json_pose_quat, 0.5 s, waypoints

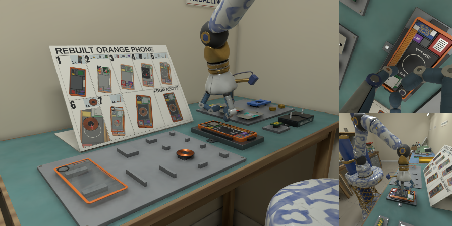R 556 -58 47, 7 -27 -96, -23 93 -28, 11, tips 0 -3 149, 16 10 108, -17 10 108. Camera -64 429 265, 87 -42 -26, -43 -90 0
{"arm": {"position": [0.556, -0.058, 0.047], "rotation": [0.020, -0.122, 0.983, -0.139], "gripper": 0.011, "thumb": [0.000, -0.003, 0.149], "index": [0.016, 0.010, 0.108], "middle": [-0.017, 0.010, 0.108]}}

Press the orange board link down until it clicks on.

{"arm": {"position": [0.530, -0.074, 0.042], "rotation": [0.018, -0.121, 0.983, -0.139], "gripper": 0.010, "thumb": [0.000, -0.001, 0.147]}}
